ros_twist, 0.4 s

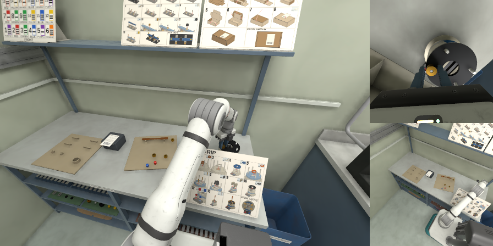R -148 -616 143, 0 1 -100, -75 -66 0, 31. Base. Head -77 36. Camera -57 64 780, 18 -79 -58, -98 -22 0

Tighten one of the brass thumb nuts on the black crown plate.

twist: {linear: {x: 0.000, y: 0.001, z: 0.000}, angular: {x: 0.00, y: -0.01, z: 1.99}}
gripper: {position: 0.031}
cmd_vel: {linear: {x: 0.000, y: 0.000}, angular: {z: 0.000}}
head: {pan: 0.00, tilt: 0.00}
